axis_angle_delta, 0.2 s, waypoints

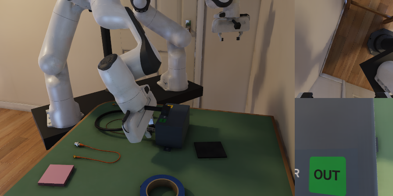R 596 -189 41, 17 38 -91, 62 -76 -20, 27. L 300 536 206, 14 -8 -99, -49 -87 0, 80. Camera 1194 -555 495, -77 47 -43, 53 84 -4

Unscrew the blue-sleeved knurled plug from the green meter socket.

right position: -0.1 0.0 0.1; rotation: 0.77 0.63 0.03 17.6; gripper: 0.0
left position: 0.0 0.0 0.0; rotation: 0.29 0.95 -0.09 0.1
